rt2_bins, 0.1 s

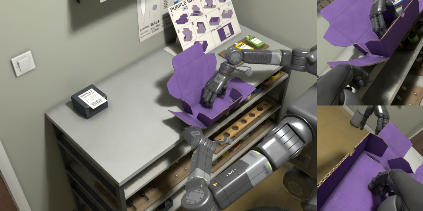R 483 -24 916, 3 1 -100, -4 100 1, 73, tips 14 1 124, 21 90 125, 4 89 125, -13 90 122, -27 91 109. L 379 223 906, 24 -14 -96, -82 50 -28, 73, tips 15 -3 125, 21 -90 126, 4 -90 125, -13 -91 121, -27 -89 109. Base. Camera -369 1063 2177, 55 -48 -68, -68 -74 -3

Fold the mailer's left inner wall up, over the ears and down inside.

0 128 128 128 128 128 128 100 128 128 128 128 128 128 128 128 128 128 128 128 128 128 128 129 128 134 130 131 115 61 128 128 128 128 128 128 128 128 128 128 128 128 128 128 128 128 128 128
